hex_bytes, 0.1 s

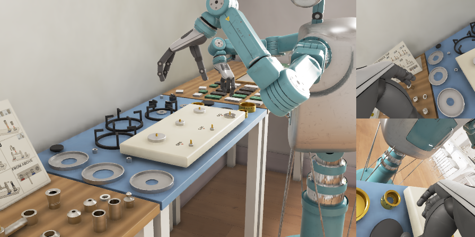R 212 531 1864, 0 100 0, 28 -1 -96, 39, tips 15 10 115, 15 84 116, 6 43 74. L 12 286 1191, 0 100 0, 99 0 -14, 96, tips 15 12 123, 21 -106 124, 4 -106 125. Base. Camera 628, -1 33 95, 100 2 0

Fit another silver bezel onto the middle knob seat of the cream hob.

83F6B48097FC7FF95A989800800800800800800800800800800800800800800800000800800800800800800800800800800800800
